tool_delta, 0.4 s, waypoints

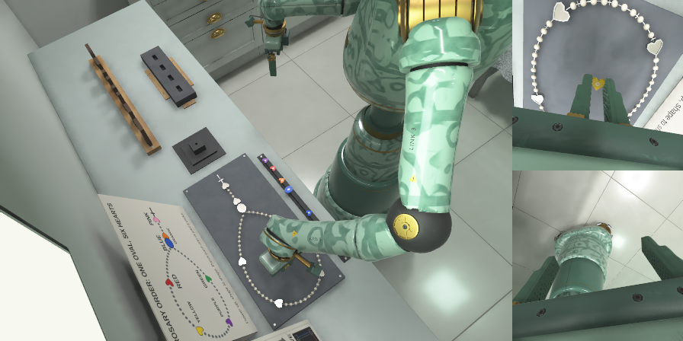R -17 934 973, 0 100 0, 21 0 98, 110. L -15 967 285, 1 100 1, -78 1 -62, 16. Base. Camera 1895, -8 86 50, 100 9 0

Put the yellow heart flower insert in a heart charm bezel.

R500500500 L551564500499500433484 B500500500
